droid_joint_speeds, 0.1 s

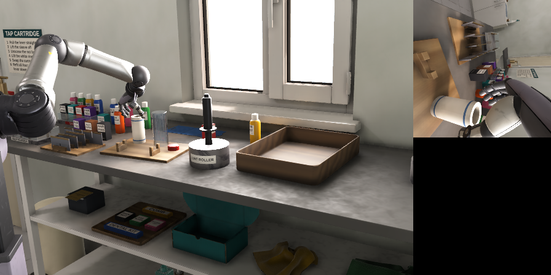R joints 122 -3 -58 90 -76 74 25, 555 -375 119, 43 -28 -86, 55 84 0, 62, tips 13 1 105, 18 76 105, 3 77 106, -11 77 103. Torso joints 729. Base. Camera -1156 -516 509, 96 -7 -28, -8 -100 -4

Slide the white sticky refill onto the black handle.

[-0.20, 0.11, 0.10, -0.23, 0.11, -0.14, 0.02, 0.23, 0.000, 0.000, 0.000, 0.000, 0.000, 0.000, 0.000, 0.000, 0.000, 0.000, 0.000, 0.000, 0.000, 0.000, 0.000, 0.00]
